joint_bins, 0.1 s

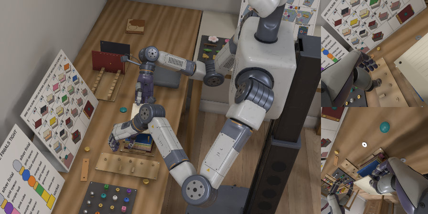R joints 20 13 -17 100 64 -94 114, 486 -10 124, -11 99 -9, 9 -8 -99, 0, tips 16 41 123, 21 56 125, 4 56 124, -13 54 121, -27 55 109. L joints 26 45 -41 122 24 -82 51, 498 201 96, 0 0 -100, -100 0 0, 31, tips 15 -24 125, 21 -70 126, 4 -70 126, -12 -70 122, -28 -72 110. Torso joints 734. Base. Camera 230 1342 1325, 9 -75 -66, -98 -17 6

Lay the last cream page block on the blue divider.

125 128 128 130 125 131 129 0 128 128 128 128 128 128 128 128 128 128 128 128 128 128 128 128 128 128 128 128 128 128 82 128 128 128 128 128 128 128 128 128 128 128 128 128 128 128 128 128 128 128
